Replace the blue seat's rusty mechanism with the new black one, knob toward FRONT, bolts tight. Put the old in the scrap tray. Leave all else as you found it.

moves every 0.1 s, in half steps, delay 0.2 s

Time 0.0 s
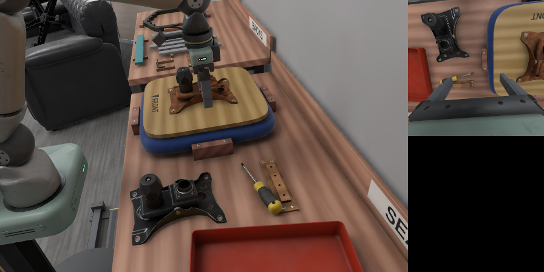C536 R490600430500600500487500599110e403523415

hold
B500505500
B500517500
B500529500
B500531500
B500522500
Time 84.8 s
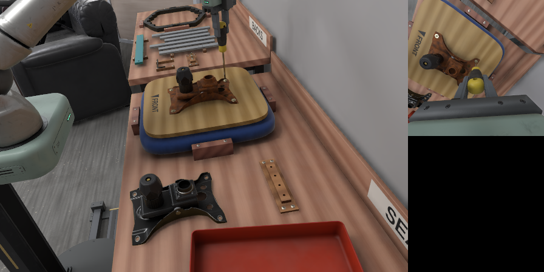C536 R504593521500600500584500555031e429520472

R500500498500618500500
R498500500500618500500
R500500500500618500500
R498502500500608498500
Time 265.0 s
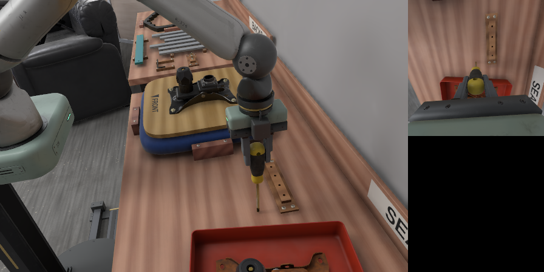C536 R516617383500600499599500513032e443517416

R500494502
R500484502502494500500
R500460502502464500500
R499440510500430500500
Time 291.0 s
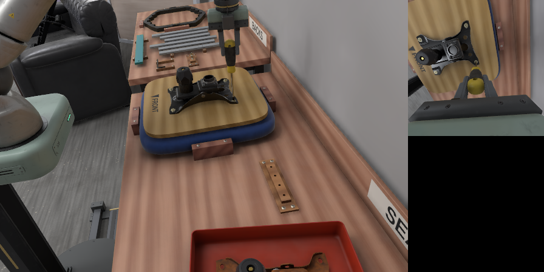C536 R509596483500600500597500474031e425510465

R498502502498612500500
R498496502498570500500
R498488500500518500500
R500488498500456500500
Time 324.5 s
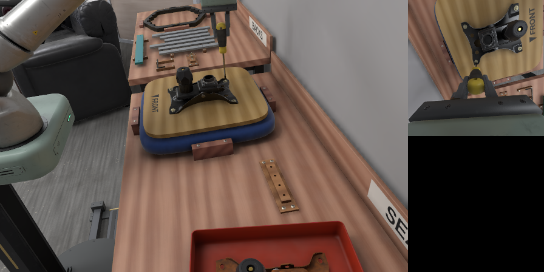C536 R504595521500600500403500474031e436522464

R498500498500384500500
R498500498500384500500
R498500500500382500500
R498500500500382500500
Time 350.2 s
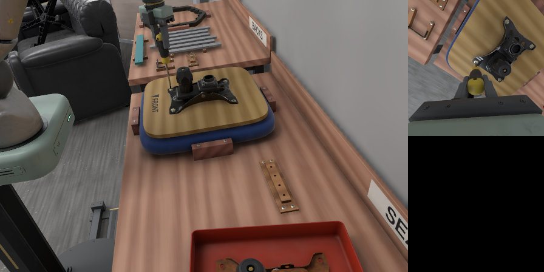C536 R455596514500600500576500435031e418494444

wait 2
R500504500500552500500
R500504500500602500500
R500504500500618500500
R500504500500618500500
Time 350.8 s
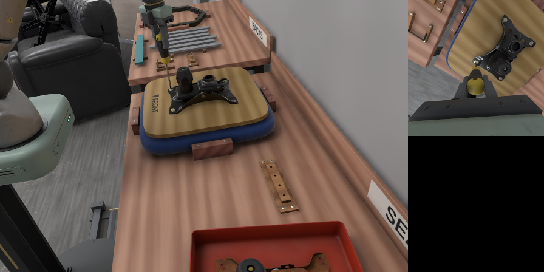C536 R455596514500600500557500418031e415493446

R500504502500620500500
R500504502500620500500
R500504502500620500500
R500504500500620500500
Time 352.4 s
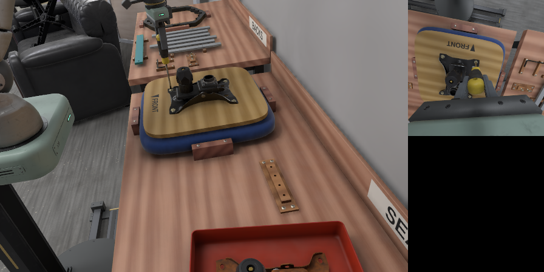C536 R455596514499600501483499599031e397490464

R500504500500620500500
R502504498500620500500
R500504498500620500500
R498504500500620498500
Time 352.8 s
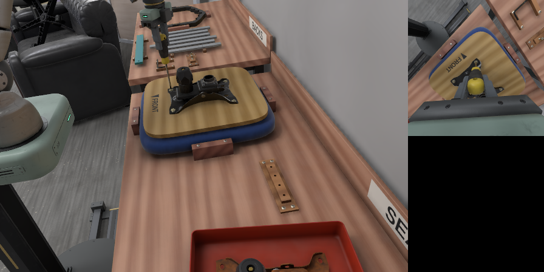C536 R455596514500600501574500567031e393491468

R498504500498620498500
R500504500498622500500e473512534
R500504500500622500500
R498504500500612498500
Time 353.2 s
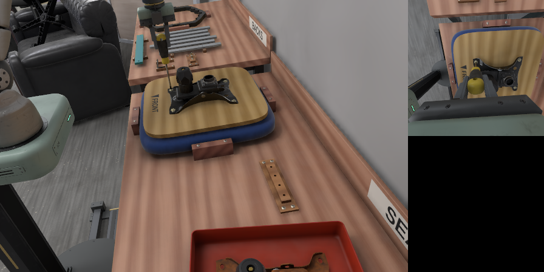C536 R455596514500600500600500495031e388492474

R500496500500570498500
R502490500500518500500
R502488500500456500500
R500494500500406500500
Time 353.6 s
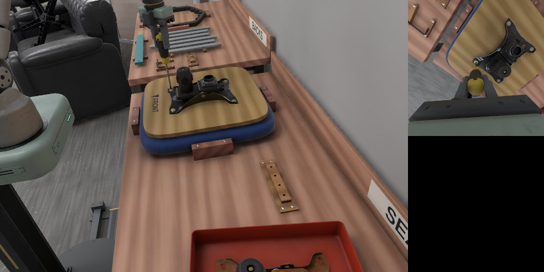C536 R455596514500600500577500436031e385493477

R500498500500386500500
R502500500500384500500
R502500500500384500500
R500500500500384500500
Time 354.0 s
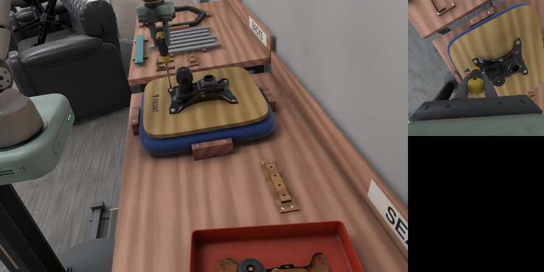C536 R455595514500600500600500500031e389491471

R500498500500384500500
R500498500500382500500
R502500502500382500500
R500500502500384500500
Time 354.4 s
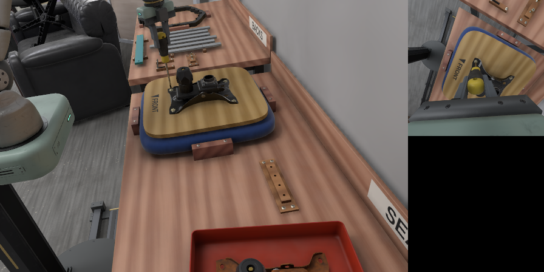C536 R455595514500600500563500578031e394490466

R500500502500384500500
R500500500500382500500
R500500500498382500500e514500488
R498498500498382500500
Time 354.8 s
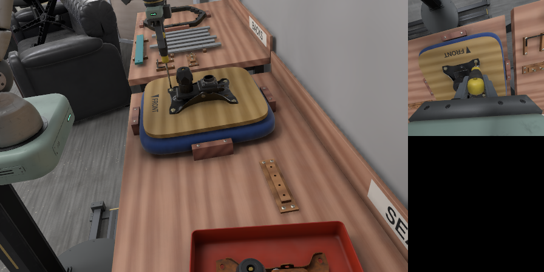C536 R455595514500600501467499595031e398489462

R498500502500382500500
R500500500500384500500
R500500500500384500500
R500500500500382500500
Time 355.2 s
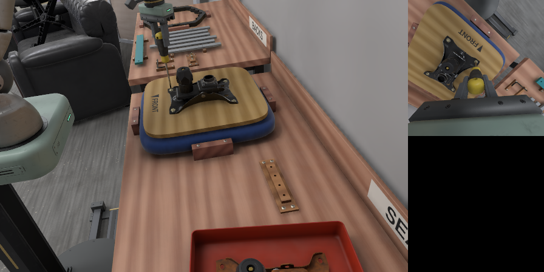C536 R455595515500600500406500533031e402489458

R500500498500382500500
R498500500500384500500
R498498500500382500500
R500500500500382500500
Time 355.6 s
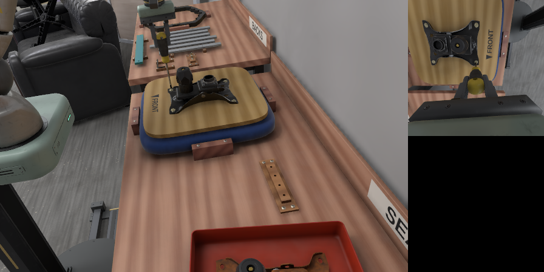C536 R455595515500600500415500447031e406490454

R500500498500382500500
R500500498500382500500e516506484
R500500498500384500500
R500500500500384500500
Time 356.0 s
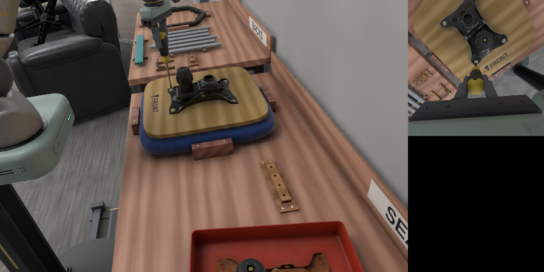C536 R455595514500600500489500401031e410491450

R500500500500382500500
R500500500500392500500
R500508498500434500500
R500514498500476500500
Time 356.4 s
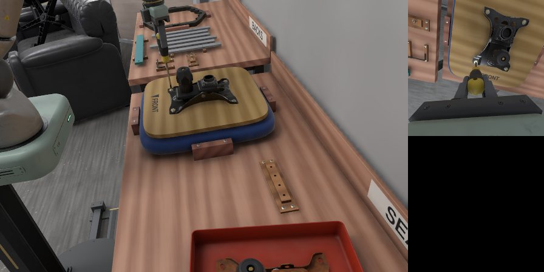C536 R455595514500600500569500427031e416493445

R500510500
hold
hold
R500504500
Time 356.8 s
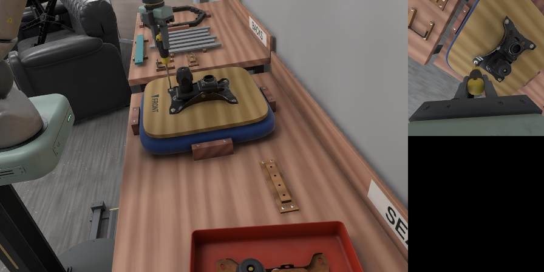C536 R455596514500600500576500435031e417494445

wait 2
R502504500500520500500
R502504500500544500500
R500504500500564500500
R500504500500580500500
R500504500500586500500
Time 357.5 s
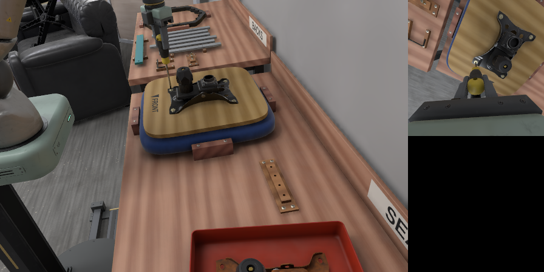C536 R455596514500600500555500417031e415493446

R500504502500584500500
R500504502500566500500
R500504500500546500500
R500500500500482500500
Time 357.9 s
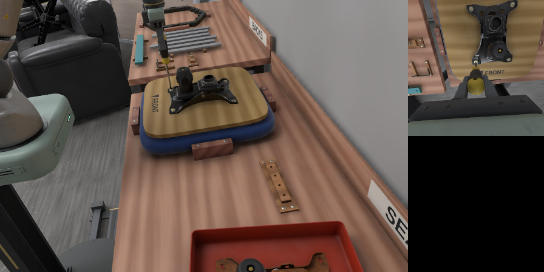C536 R455596514500600500504500400031e412492449

hold
hold
hold
hold
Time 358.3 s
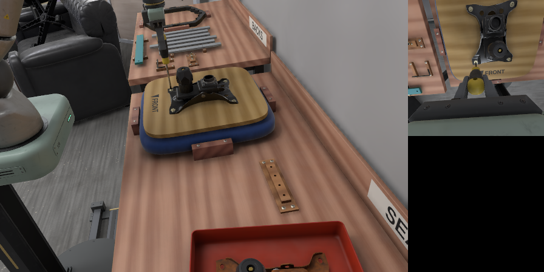C536 R455596514500600500513500401031e413492449

R500502500500524500500
R500506500500548500500
R500506500500556500500
R500506500500552500500
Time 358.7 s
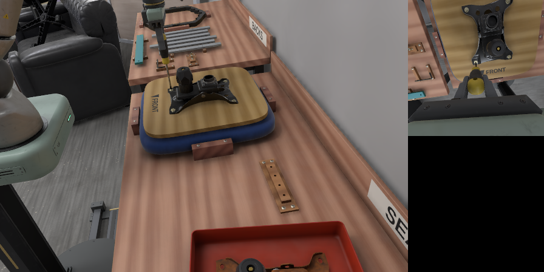C536 R455596514500600500495500400031e412492450

R500506500500538500500
hold
hold
R500504500500500500500
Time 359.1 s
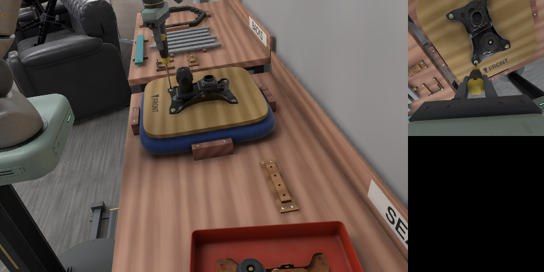C536 R455596514500600500473500404031e410491451

R500502500500492500500
R500494500
R501484496500494500500
R503474479500482500500
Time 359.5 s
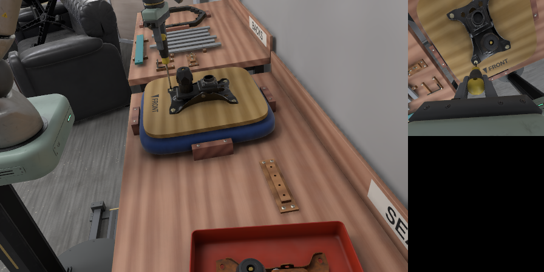C536 R455596514500600500477500403031e410491450

R508472456500468500500
R510482428500454500500
R513490409500444500500
R514494403500440500500
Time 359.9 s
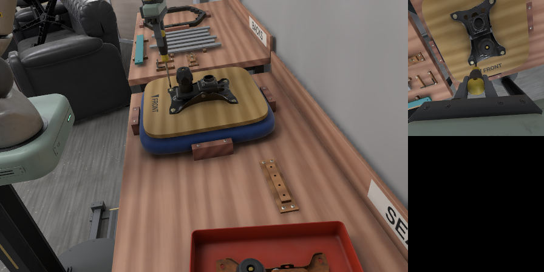C536 R456591505500600500499500400031e408488443

R512496405500442500500
R512498415500448500500
R510500430500458500500
R507512452500472500500
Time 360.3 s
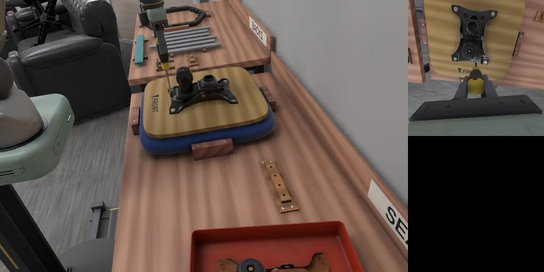C536 R459590485500600500541500409031e403484431

R504520473500486500500
R502516488
hold
R500500500
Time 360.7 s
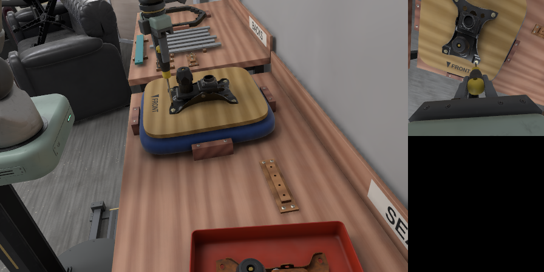C536 R460593477500600500553500415031e403484428

hold
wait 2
R500504500
R500508500
R500512500
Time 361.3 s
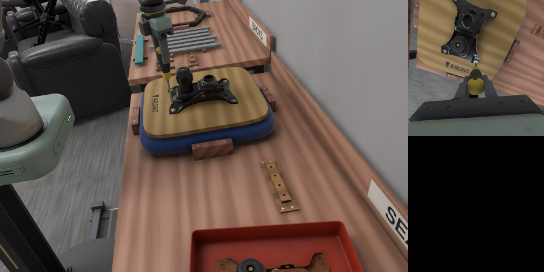C536 R460593477500600500553500415031e403484428

R498512500500508500500
R498508502500548500500
R500504502500594500500
R500504502500614500500
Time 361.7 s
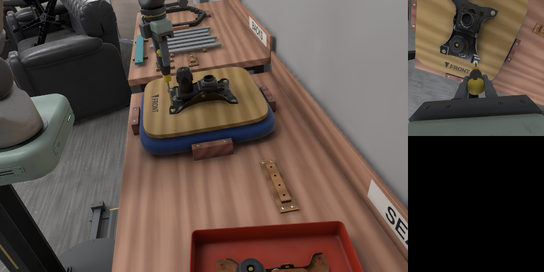C536 R460595477500600500547500412031e404484430

R500504500502620500500
R500504500502620498500
R500504502500618500500
R500504502500618500500
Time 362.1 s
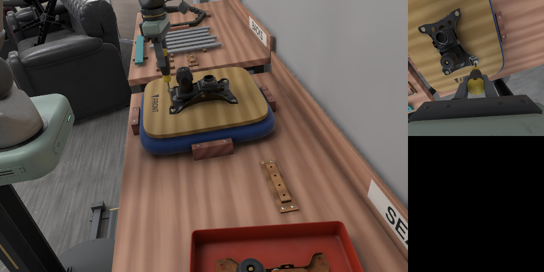C536 R460595477500600500464500407031e402483434

R500504502500620498500
R500504502500620498500
R502504500502618500500
R502504500502620500500
